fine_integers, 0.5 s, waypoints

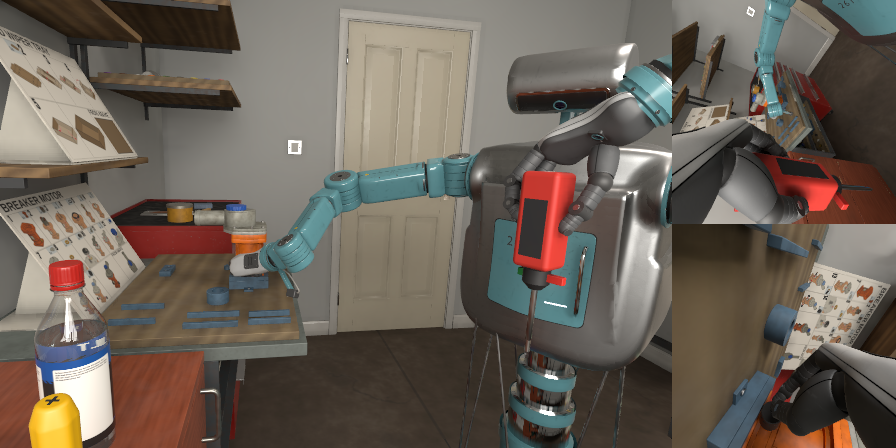R 500 -558 70, -45 -78 -43, 86 -50 1, 0, tips 17 45 121, 17 55 125, 7 44 65. L 506 147 323, 39 -11 -91, 21 98 -4, 36, tips 15 -21 124, 21 -72 125, 5 -72 126. Base. Camera 974 329 392, -64 -74 -19, -76 65 3
50043,-55800,7032,19802,11295,-12423,0,1663,4535,12064,1703,5499,12533,680,4431,6507,50627,14695,32275,2723,27138,-1075,3623,1508,-2068,12431,2136,-7218,12543,466,-7164,12557,0,0,0

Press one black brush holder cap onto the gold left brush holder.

48794,-57096,6899,19896,11116,-12649,0,1653,5087,11839,1907,3954,11901,680,4432,6409,50372,14561,32495,2724,27116,-1056,2121,1772,-4755,11640,1986,-5218,11947,558,-6447,12355,-33,-10,-11
